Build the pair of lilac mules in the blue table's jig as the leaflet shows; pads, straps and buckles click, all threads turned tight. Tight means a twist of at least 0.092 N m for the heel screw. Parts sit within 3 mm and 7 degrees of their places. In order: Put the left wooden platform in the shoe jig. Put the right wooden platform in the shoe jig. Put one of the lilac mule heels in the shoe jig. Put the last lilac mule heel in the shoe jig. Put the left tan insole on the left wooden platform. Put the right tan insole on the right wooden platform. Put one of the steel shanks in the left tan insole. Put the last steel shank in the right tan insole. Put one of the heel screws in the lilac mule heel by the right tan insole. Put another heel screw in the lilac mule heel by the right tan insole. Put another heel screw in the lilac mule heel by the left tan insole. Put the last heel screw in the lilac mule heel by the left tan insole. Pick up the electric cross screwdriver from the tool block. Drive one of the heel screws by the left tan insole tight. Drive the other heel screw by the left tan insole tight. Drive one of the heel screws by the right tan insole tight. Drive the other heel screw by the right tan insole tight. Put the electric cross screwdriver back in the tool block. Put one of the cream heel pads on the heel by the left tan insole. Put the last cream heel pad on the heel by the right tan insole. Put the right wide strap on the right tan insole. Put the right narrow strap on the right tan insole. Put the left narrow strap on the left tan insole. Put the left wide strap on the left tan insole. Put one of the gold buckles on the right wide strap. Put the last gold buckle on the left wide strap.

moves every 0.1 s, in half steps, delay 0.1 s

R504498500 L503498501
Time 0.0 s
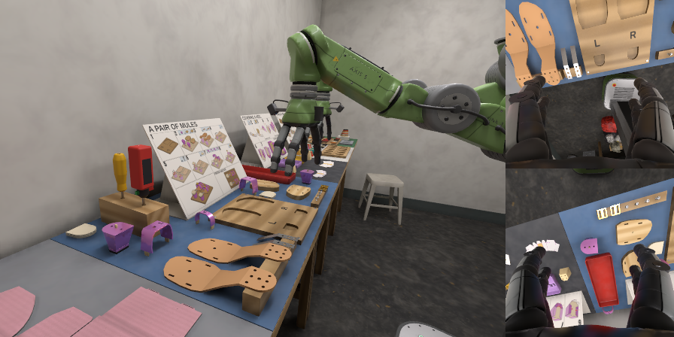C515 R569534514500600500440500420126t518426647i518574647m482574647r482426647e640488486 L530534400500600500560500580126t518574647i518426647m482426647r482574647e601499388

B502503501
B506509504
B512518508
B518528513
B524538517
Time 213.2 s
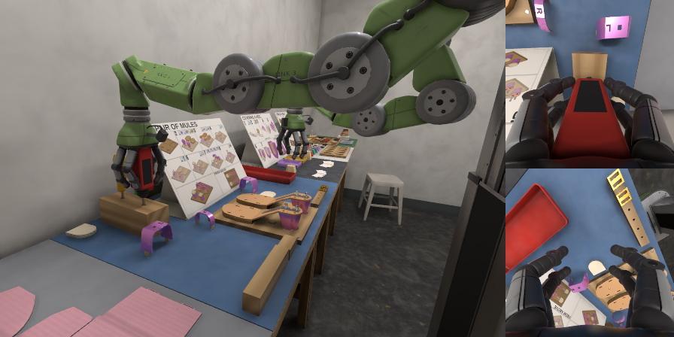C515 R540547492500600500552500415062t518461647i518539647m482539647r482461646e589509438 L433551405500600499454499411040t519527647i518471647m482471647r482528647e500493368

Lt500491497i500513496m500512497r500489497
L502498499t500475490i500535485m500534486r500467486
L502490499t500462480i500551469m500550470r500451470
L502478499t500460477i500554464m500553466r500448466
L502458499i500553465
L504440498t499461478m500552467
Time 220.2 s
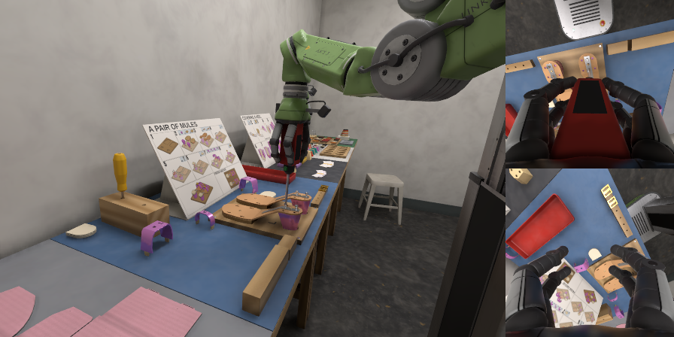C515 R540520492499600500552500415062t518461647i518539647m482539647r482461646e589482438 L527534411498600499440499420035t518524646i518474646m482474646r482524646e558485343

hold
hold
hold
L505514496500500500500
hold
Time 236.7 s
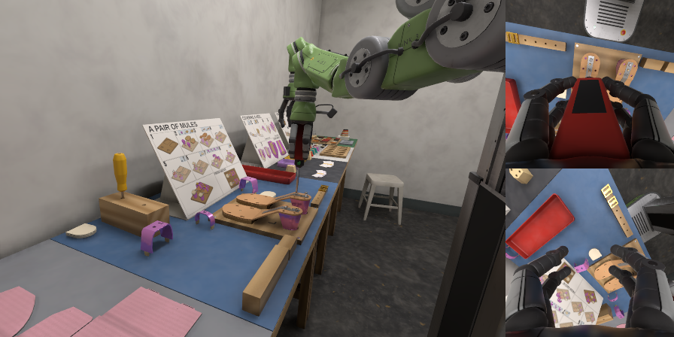C515 R540520492500600500552500415062t518461647i518539647m482539647r482461646e589482438 L538536437498600499472499404035t520524646i518474646m482475646r482524646e556485364

hold
hold
L503514496
L501514497
L500514496
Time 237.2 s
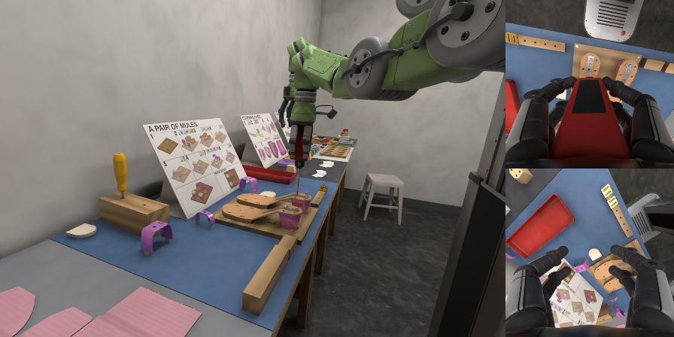C515 R540520492500600500552500415062t518461647i518539647m482539647r482461646e589482438 L538536437499600499472499404035t520524646i518474646m482475646r482524646e556485364

hold
hold
hold
hold
hold
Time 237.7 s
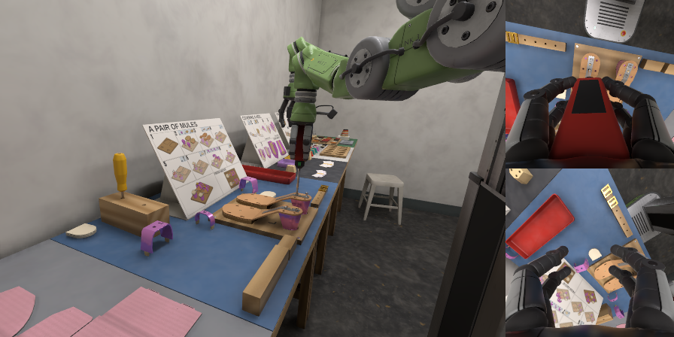C515 R540520492500600500552500415062t518461647i518539647m482539647r482461646e589482438 L538536437499600499473499404035t520524645i518473646m482475646r482524646e556485363

hold
L501516497
hold
L500514496
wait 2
L501510497500492500500
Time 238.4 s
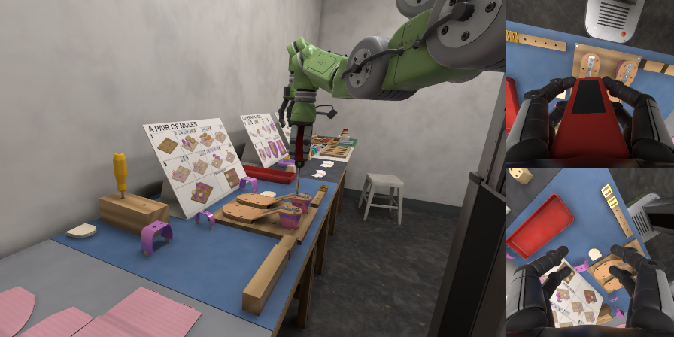C515 R540520492500600500552500415062t518461647i518539647m482539647r482461646e589482438 L538536437499600499474499403035t520524645i518473646m482476645r482525646e556485364

L501508497501480502500
L501504497501478502500
L501500497500484500500
L501492497502492499500
L503482496
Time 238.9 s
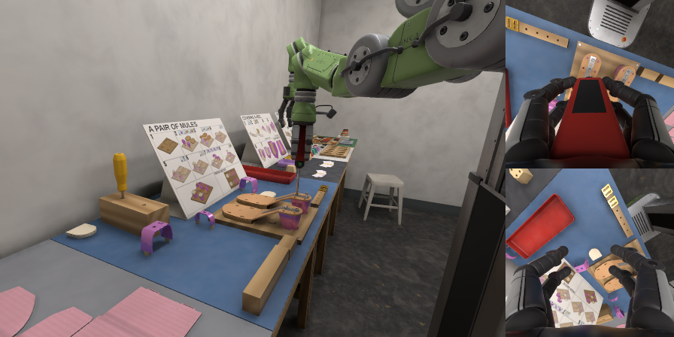C515 R540520492500600500552500415062t518461647i518539647m482539647r482461646e589482438 L538536437499600498488498401035t520524646i518473646m482475646r482524646e556484364

L514470491
L526468486501500502500
L532470483
L530478484
L522490490
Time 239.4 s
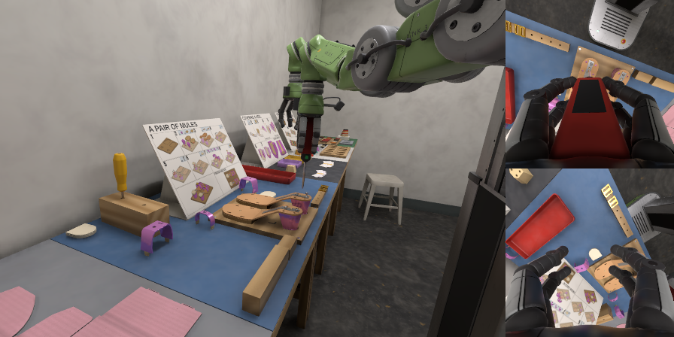C515 R540520492500600500552500415062t518461647i518539647m482539647r482461646e589482438 L542530435498600500489499401035t520524646i518473646m482475646r482524646e558481361

L513500494
L505502496
L503500496
hold
hold
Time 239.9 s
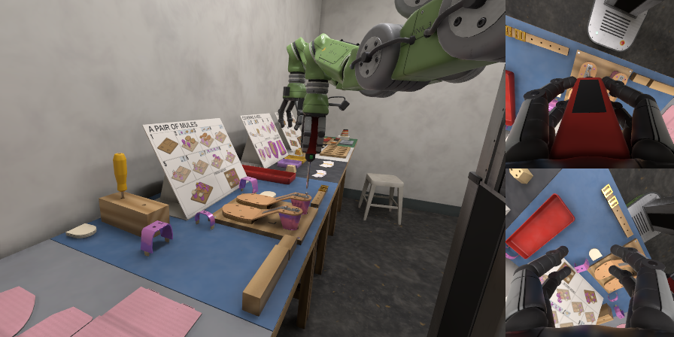C515 R539520492500600499552500415062t518461647i518539647m482539647r482461646e589482438 L545530434498600499489499401035t520524646i518473646m482475646r482524646e559481359

hold
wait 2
L501500497
L501508497
L501520497
L501526497498500501500
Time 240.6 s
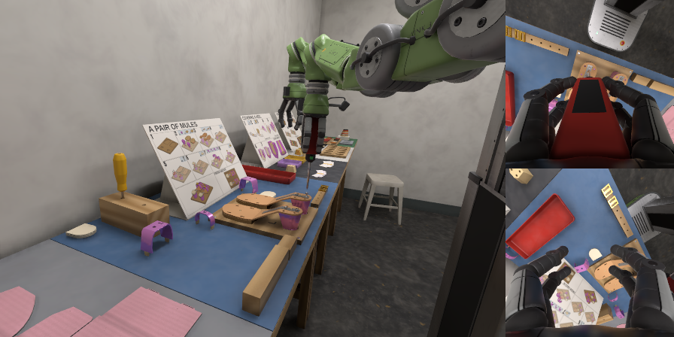C515 R540520492500600499552500415062t518461647i518539647m482539647r482461646e589482438 L545531434498600499489499401035t520524646i518473646m482475646r482524646e559481359

L501524497
L501522497500500500500
L500522496
L500520496
L500518496
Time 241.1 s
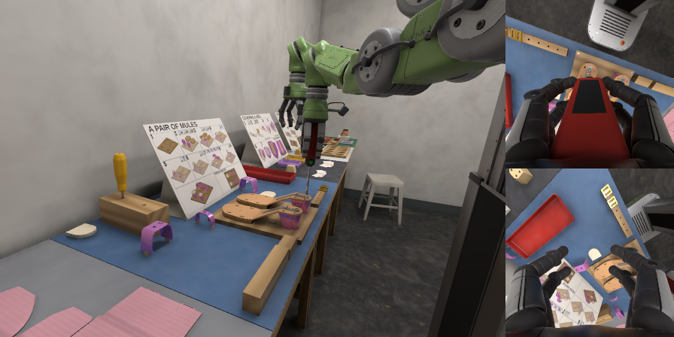C515 R540520491500600500552500415062t518461647i518539647m482539647r482461646e589482438 L545534434498600499489499401035t520524646i518474646m482476645r482524646e558482360

L500516496
hold
hold
hold
hold
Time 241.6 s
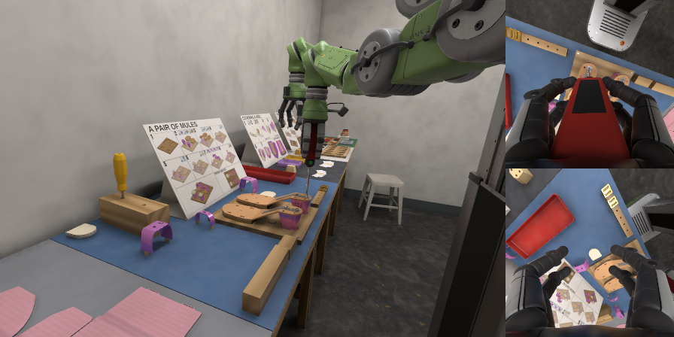C515 R540520492500600500552500415062t518461647i518539647m482539647r482461646e589482438 L545534434498600498489498401035t520524646i518474646m482475645r482524646e558483360

hold
hold
L500514496
hold
L502514495
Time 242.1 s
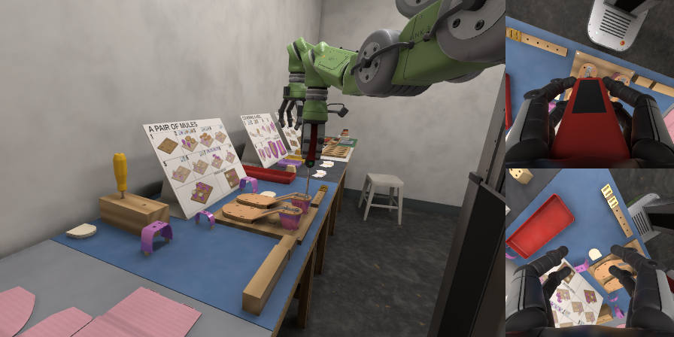C515 R540520492500600500552500415062t518461647i518539647m482539647r482461646e589482438 L545535434498600499489498401035t520524646i518474646m482476645r482524646e558483360

hold
L500514496
L501514497
hold
L502514495
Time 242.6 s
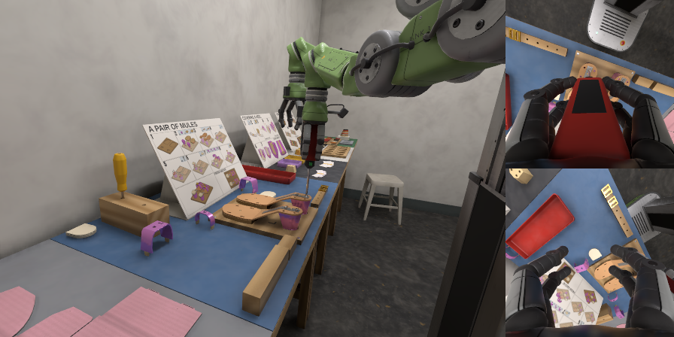C515 R540520492500600500552500415062t518461647i518539647m482539647r482461646e589482438 L545535434498600499489498401035t520524646i518474646m482476645r482524646e558483360

L500514496
L500514496
L500516496
hold
hold
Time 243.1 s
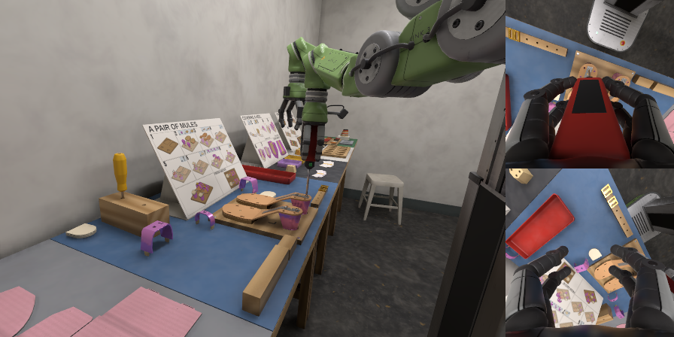C515 R540520492500600500552500415062t518461647i518539647m482539647r482461646e589482438 L545536434498600499489498401035t520524646i518474646m482476645r482524646e558483360

hold
L500514496
L502514495
L502514495
L500516496
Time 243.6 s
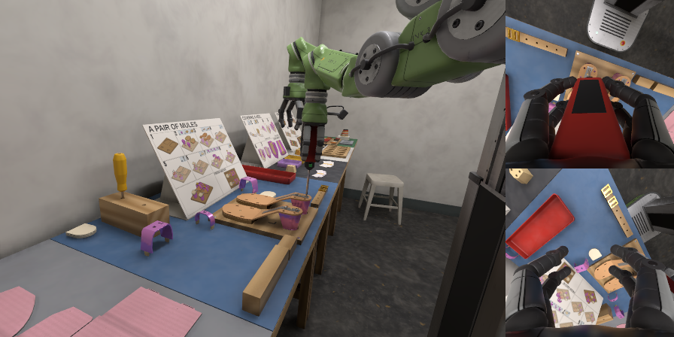C515 R540520492500600500552500415062t518461647i518539647m482539647r482461646e589482438 L545536434499600499489498401035t520524646i518474646m482476645r482524646e558484360

L500516496
hold
hold
hold
hold
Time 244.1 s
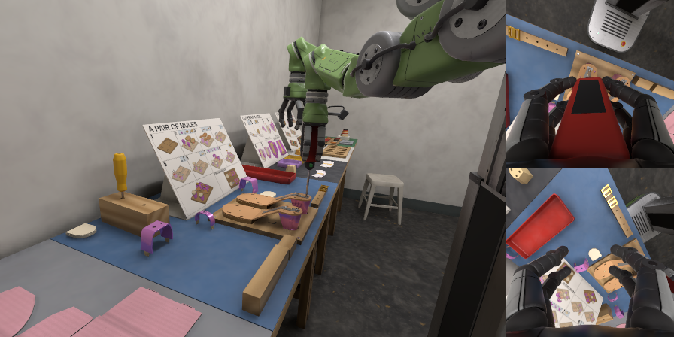C515 R540520492500600500552500415062t518461647i518539647m482539647r482461646e589482438 L545536434498600499491499400035t520524645i518473646m482476645r482525646e558484360

hold
hold
hold
hold
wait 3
R510500517500478500500e499500507 L501512497500490500500
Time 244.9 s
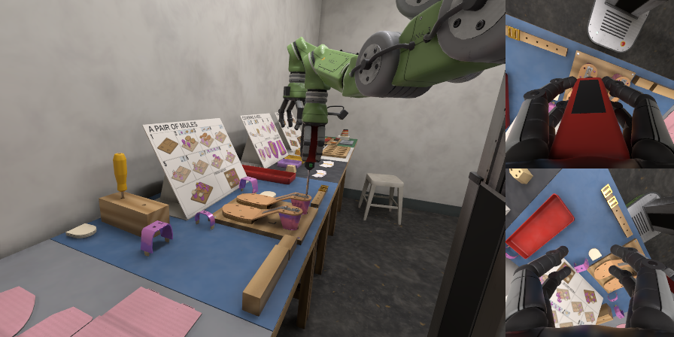C515 R540520492500600500552500415062t518461647i518539647m482539647r482461646e589482438 L545536434498600499491499400035t520524645i518473646m482476645r482525646e558484360

R519498535500454500500e497502517 L501508497500478500500
R524498553500436500500e495500527 L502504499500478500500
R527500558502428499500e495498531 L502500499501484502500
R529498562502424499500e496490533 L501492497503490501500e501504497
R530498559503424501500e496490533 L501480497e500504500
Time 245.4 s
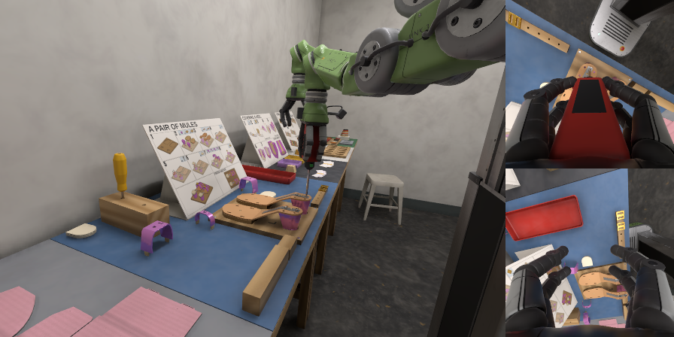C515 R545520503500600499585500448062t518461647i518539647m482539647r482461646e588481443 L545536434498600498505498400035t520524646i518474646m482476646r482524646e558482360

R527496554503430501500e496494533 L497466508502502499500e497492512
R525498544503442501500 L495454522500506500500e494480529
R514498526502464499500 L490434540500510500500
R506498508 L489418552500512500500
L484410556500514500500
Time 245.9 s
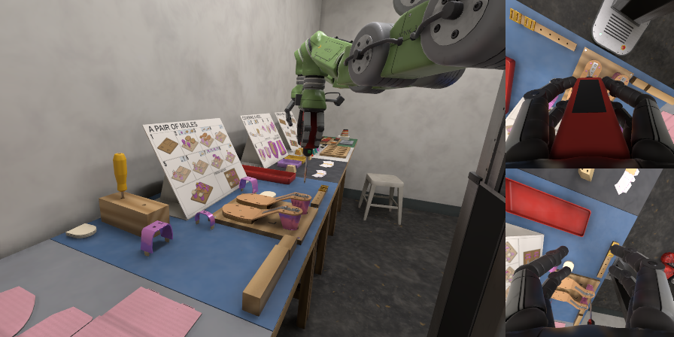C515 R550520515500600500600500494062t518461647i518539647m482539647r482461646e587479450 L543525441499600498501498400035t520524646i518474646m482475646r482524646e557479365

L485414553500512500500
L486424546503510501500
L489434538503510501500
L493448528500508500500
L496458520500506500500
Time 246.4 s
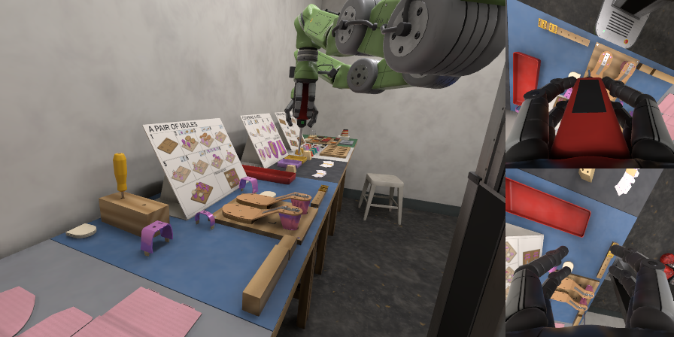C515 R550520515500600500600500494062t518461647i518539647m482539647r482461646e587479450 L539506454499600498491498400035t520524646i518474646m482475646r482524646e554464380

L497474512
L498484505503502501500
hold
hold
hold
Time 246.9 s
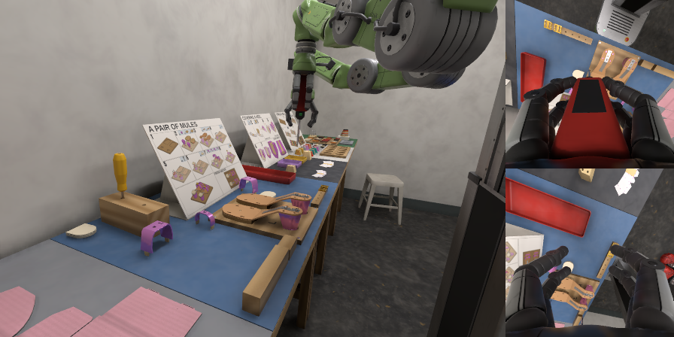C515 R550520515500600500600500494062t518461647i518539647m482539647r482461646e587479450 L538502457498600499489499401035t520524646i518474646m482475646r482524646e553460384

hold
hold
L503496496
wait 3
R501500497 L500500496
R501510497e499514503 L500508496e498512505
R501522497e499528503 L501520497e498524505
R503536496e499540503 L503534496e498536505
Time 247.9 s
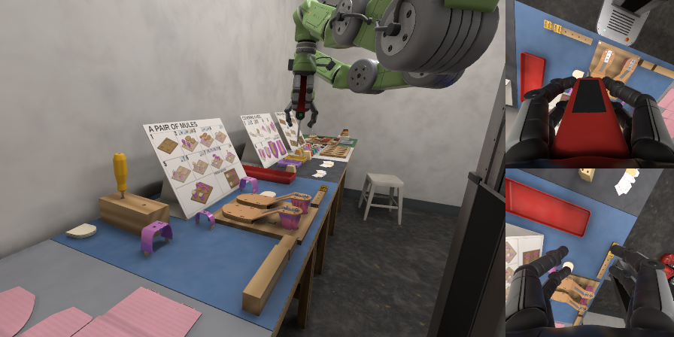C515 R550521515500600500600500494062t518461647i518539647m482539647r482461646e587480450 L539502456498600499489499401035t520524646i518474646m482475646r482524646e553461384

R501544497e501546502 L503544496e499544503
R501556497e500554500 L501554497e499552503
R500556496e500556500 L501554497e499554503
R502548495e501550502 L500548496e499550503
R503542496e499546503 L502542495e499544503
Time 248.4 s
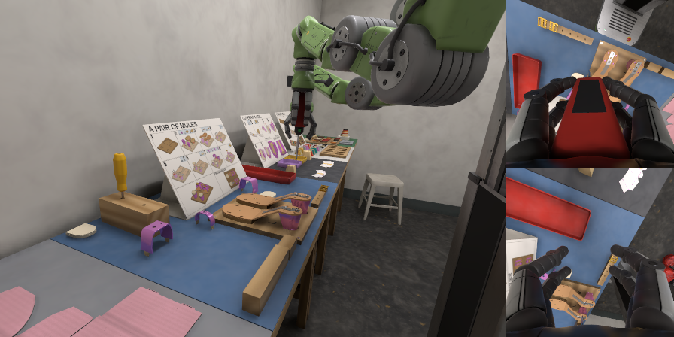C515 R550534515500600500600500494062t518461647i518539647m482539647r482461646e587492450 L539515457498600499489499401035t520524646i518474646m482475646r482524646e553473384

R501540497e499544503 L502540495e499542503
R501542497e499544503 L503540496e500542504
R501542497e499544503 L501540497e498542505
R501544497e499546503 L501542497e498542505
R501540497e499544503 L501540497e499542503
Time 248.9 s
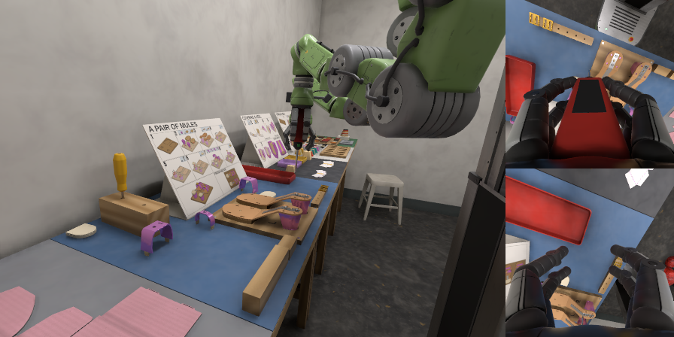C515 R550545515500600500600500494062t518461647i518539647m482539647r482461646e587504450 L539527456498600499489499401035t520524646i518474646m482475646r482524646e554485384

R501540497e499542503 L501538497e499540503
R501538497e499540503 L501536497e499538503
R503538496e499540503 L500538496e499538503
R503536496e501540502 L503536496e499538503
R501530497e499536503 L503528496e500534504
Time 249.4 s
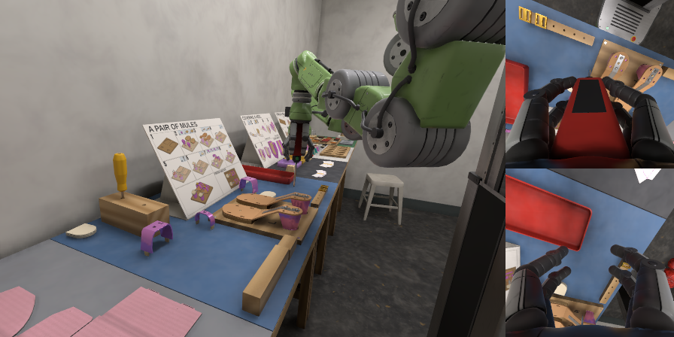C515 R550556515500600500600500494062t518461647i518539647m482539647r482461646e587515450 L539538457498600499489499401035t520524646i518474646m482475646r482524646e553496384

R501518497e498526505 L501516497e499524507
Re499510503
Re499502503 L501498497500500500500e498500505
Le499496503
hold
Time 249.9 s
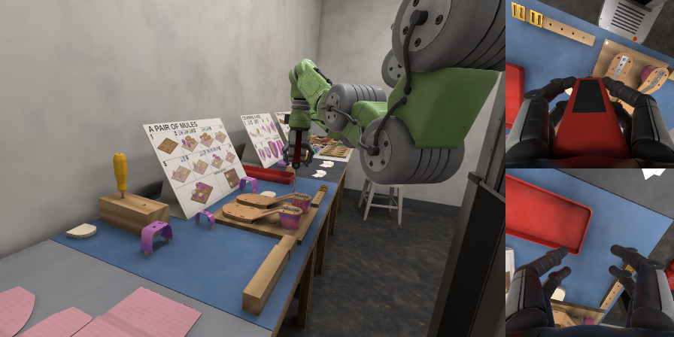C515 R550561515500600500600500494062t518461647i518539647m482539647r482461646e587520450 L539542457498600499489499401035t520524646i518474646m482475646r482524646e553501384

hold
L486488489500502500500
L464478479500504500500
L435474464500506500500
L409478452500510500500
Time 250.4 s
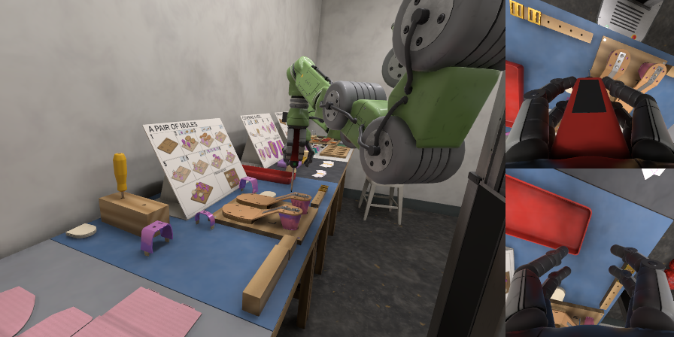C515 R550561515500600500600500494062t518461647i518539647m482539647r482461646e587520450 L535540455498600499487498401035t520524646i518474646m482475646r482524646e552500383

L389480441500512500500
L381482439500514500500
R501498497 L379484439500514500500
L379484439500514500500
L381486439500514500500
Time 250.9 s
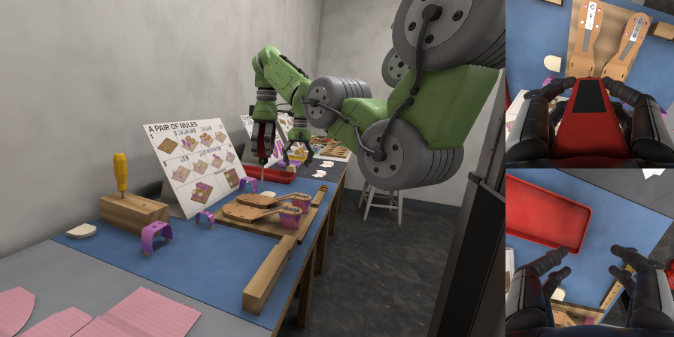C515 R550561515500600500600500494062t518461647i518539647m482539647r482461646e587520450 L507536441499600499477499403035t520524646i518474646m482475646r482524646e541499376

L378486438499514503500
L380488437499514503500
L378486438499514503500
Re499502503 L378486438501514502500e431486490
L379486439501514502500e429484489
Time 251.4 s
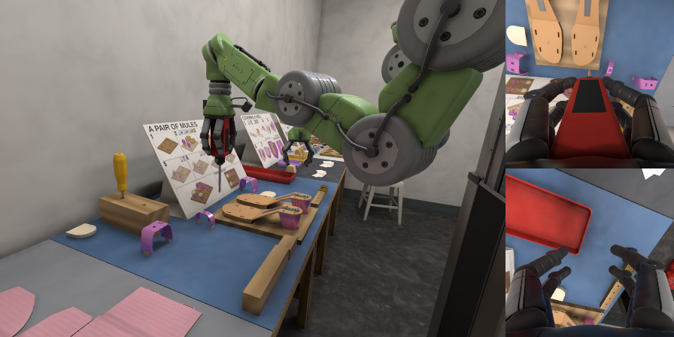C515 R550561515500600500600500494062t518461647i518539647m482539647r482461646e587520450 L476533426499600499465499406035t520524646i518474646m482475646r482524646e526497373

L384488439501514502500e427486490
L389488441501514502500e430486491
L400490447502512504500e438480489
L413492455500510504500e445482490
Re497498504 L430496464500508504500e451492494
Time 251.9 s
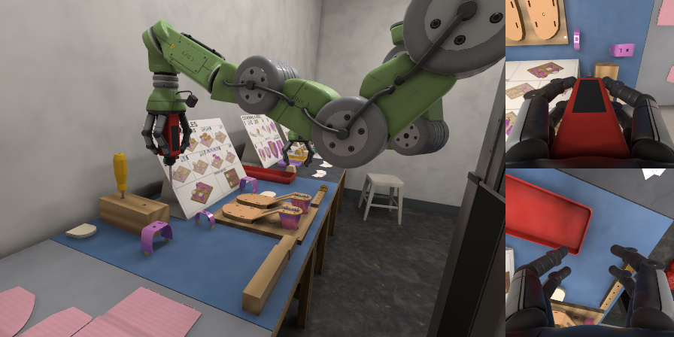C515 R550561515500600500600500494062t518461647i518539647m482539647r482461646e587521450 L446531411500600500453500412035t520524646i518474646m482475646r482524646e508492370

L447500472501506502500
L467502480
L482504489
L494502496
hold
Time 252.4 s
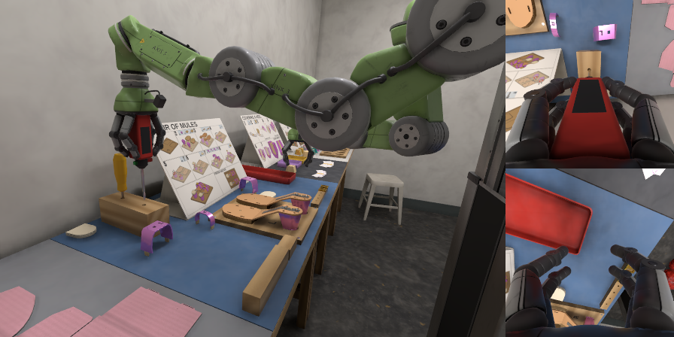C515 R550561515500600500600500494062t518461647i518539647m482539647r482461646e587520450 L433532405499600500449499414035t520524646i518474646m482475646r482524646e499490368

hold
L504498498501500502500
hold
hold
hold
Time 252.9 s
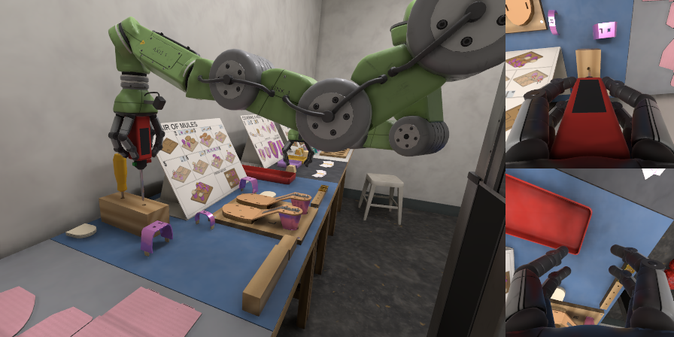C515 R550561515500600500600500494062t518461647i518539647m482539647r482461646e587520450 L433533405498600500450499414035t520524646i518474646m482475646r482524646e499491368

L502500499
L503506501500502500500
L503508501
L502510499
L504508498
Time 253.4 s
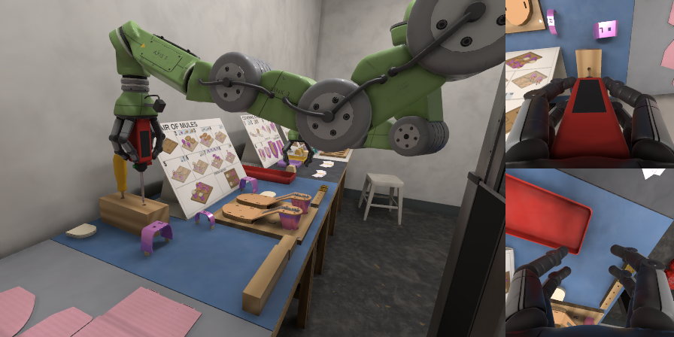C515 R550561515500600500600500494062t518461647i518539647m482539647r482461646e587520450 L433535405498600500449499414035t520524646i518474646m482475646r482524646e499492369

L503510496
L503516496
L503524496
L503534496
L503540496
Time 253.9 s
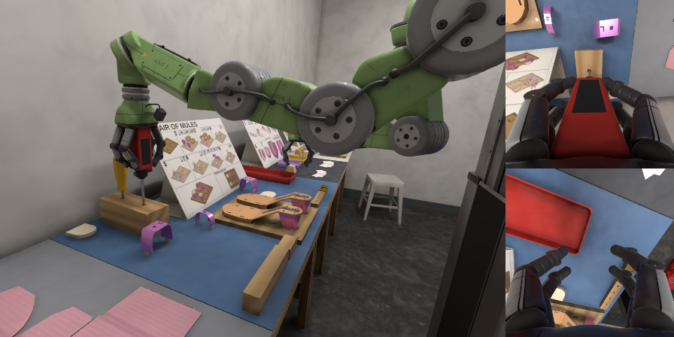C515 R550561515500600500600500494062t518461647i518539647m482539647r482461646e587520450 L433540405498600500449499414035t520524646i518474646m482475646r482524646e499495368

L503542496
L504540498
L502528499
L501516497
L503508496
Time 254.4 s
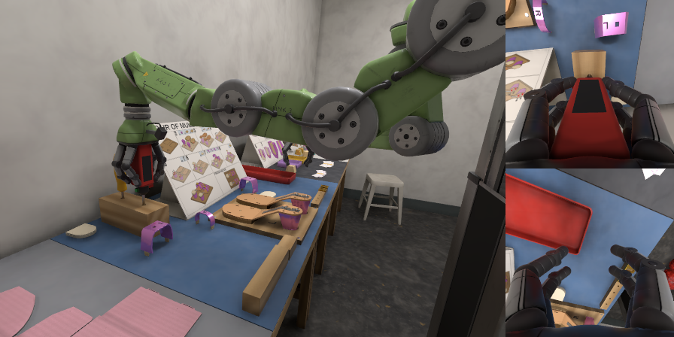C515 R550561515500600500600500494062t518461647i518539647m482539647r482461646e587520450 L433550405499600500449499414035t520524646i518474646m482475646r482524646e500502368

L503504496
hold
L502498499
hold
hold
L503496496
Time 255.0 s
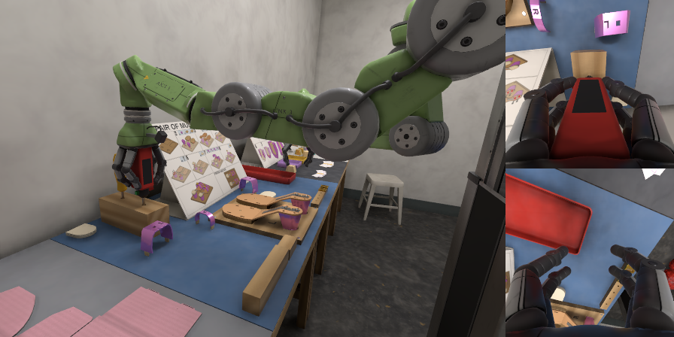C515 R550561515500600500600500494062t518461647i518539647m482539647r482461646e587520450 L433552405498600500449499414035t520524646i518474646m482475646r482524646e500503368

hold
L503498496t499479492i500531488m500529488r500470488
L501496497t500501500i500501500m500501500r500499500
Li500499500m500499500r500501500
Lt500501500i500499500m500499500r500501500
Lt500501500i500499500m500499500r500501500
Lt500502500i500499500m500499500r500501500
Lt499509500i500492500m500492500r500509500
Lt499512500i500487499m500488500r500514499
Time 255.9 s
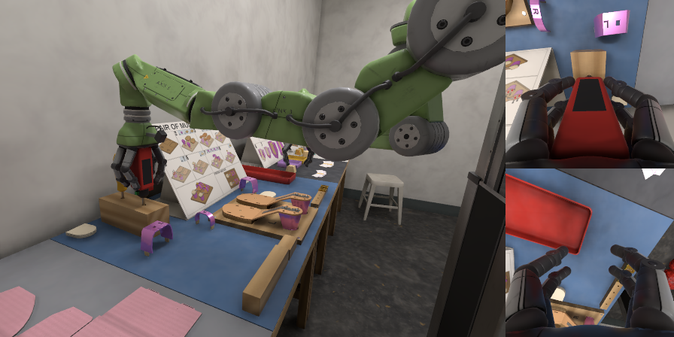C515 R550561515500600500600500494062t518461647i518539647m482539647r482461646e587520450 L432551405498600500449499414042t520528646i518470647m482472646r482528647e500503368

Li500487499m500490500r500515499
Li500490499r500512499
Li500494500
hold
Li500499500r500501500
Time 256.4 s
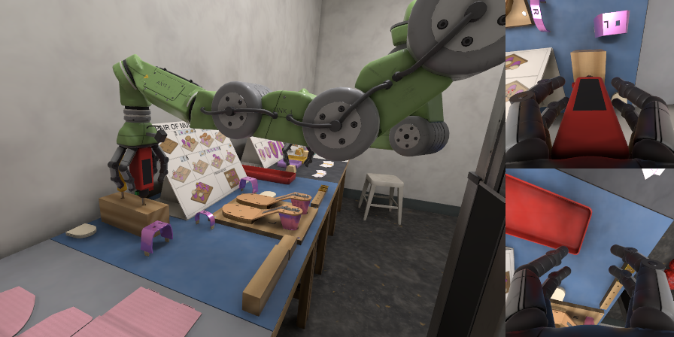C515 R550561515500600500600500494062t518461647i518539647m482539647r482461646e587520450 L432551405498600500449499414069t519539646i518455646m482461646r482546646e500503368

Li500501500r500499500
Lt499500501i500503501r500497501
L503496496i500504501r500496501
L503484496i500504501r500496501
L502464499i500503500r500496500
L502438499i500503500
L502418499
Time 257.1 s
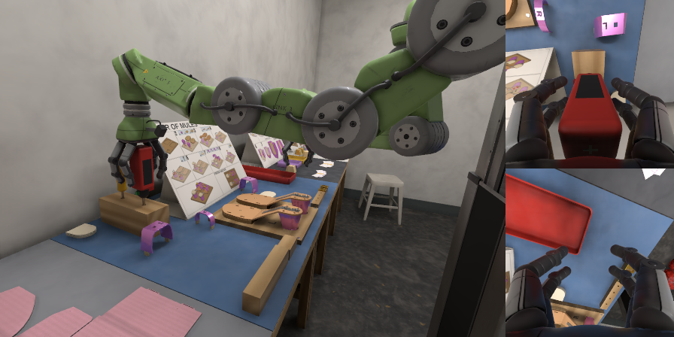C515 R550561515500600500600500494062t518461647i518539647m482539647r482461646e587520450 L433547405498600500449499414065t518539647i518459647m482461646r482541647e500501368

L503404496i500501500
L503398496
L505416491500484500500
L510450480500460500500e505460491
L514480469499440498500e508488485
